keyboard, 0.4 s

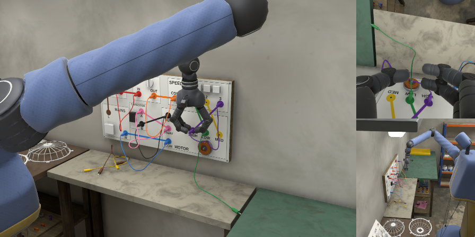R 51 452 1293, 5 99 9, -92 1 40, 21, tips 0 -22 158, 15 21 160, -15 21 160. Base. Camera 1526, 0 29 96, 100 1 0

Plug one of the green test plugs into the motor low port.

> d30 f17 w54 i5 e2 l2
